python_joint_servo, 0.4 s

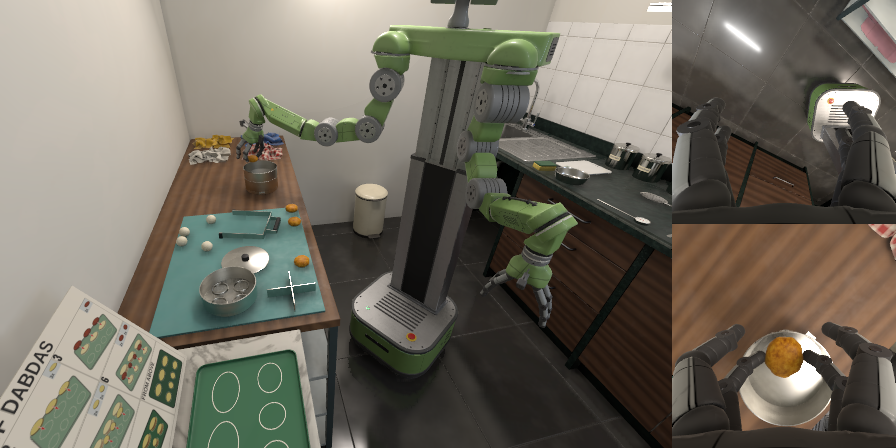R joints 64 17 49 45 139 108 -108, 324 -752 150, 6 -37 -93, -99 -14 0, 86, tips 18 -51 147, 18 50 147, -18 30 147, -18 -30 147. L joints 44 -23 64 71 59 -146 105, 343 453 84, 0 0 -100, 0 -100 0, 126, tips 18 74 147, 18 -74 147, -18 -74 147, -18 74 147. Torso joints 706. Base. Camera 1124 503 708, -63 -56 -54, -68 74 3
right.servo_j([1.112, 0.289, 0.847, 0.786, 2.424, 1.888, -1.878])
right.gripper.move(0.086)
right.move_thumb(0.018, -0.051, 0.147)
right.move_index(0.018, 0.050, 0.147)
right.move_middle(-0.018, 0.030, 0.147)
right.move_ring(-0.018, -0.030, 0.147)
left.servo_j([0.773, -0.409, 1.120, 1.243, 1.028, -2.556, 1.826])
left.gripper.move(0.126)
left.move_thumb(0.018, 0.074, 0.147)
left.move_index(0.018, -0.074, 0.147)
left.move_middle(-0.018, -0.074, 0.147)
left.move_ring(-0.018, 0.074, 0.147)
torso.move(0.706)
base.move(0.000, 0.000, 0.000)

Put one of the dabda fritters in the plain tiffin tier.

right.servo_j([1.110, 0.281, 0.852, 0.791, 2.424, 1.893, -1.888])
right.move_index(0.018, 0.051, 0.147)
right.move_middle(-0.018, 0.028, 0.147)
right.move_ring(-0.018, -0.028, 0.147)
